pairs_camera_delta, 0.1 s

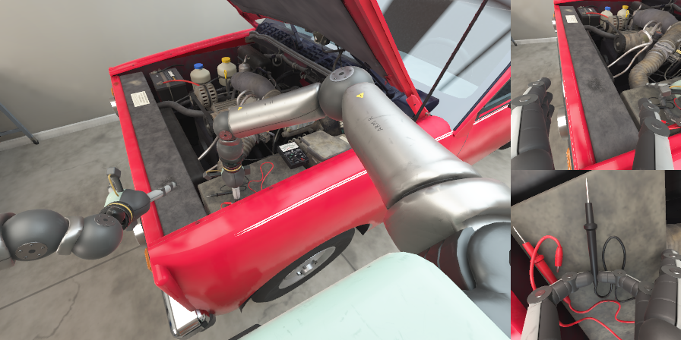R -75 83 792, -2 64 77, -24 -75 62, 4, tips 0 -13 128, 23 95 135, 0 9 130, -23 95 135. L -310 53 599, -13 -27 95, 99 -12 11, 126, tips 0 76 145, 23 -74 147, 0 -74 147, -23 -74 147. Base. Head -25 48. Camera 1648, 0 -67 -74

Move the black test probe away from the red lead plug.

R: position x=+0 y=+2 z=+0 rotation rx=-0.3 ry=+0.1 rz=-0.1 grip=-4 thumb thumb_x=+0 thumb_y=+2 thumb_z=-1 index index_x=+0 index_y=-6 index_z=+4 middle middle_x=+0 middle_y=-4 middle_z=-2 ring ring_x=+0 ring_y=-6 ring_z=+4 | L: position x=+0 y=+0 z=+0 thumb thumb_x=+0 thumb_y=+0 thumb_z=+0 | base forward=+0 left=+0 turn_left=+0.0
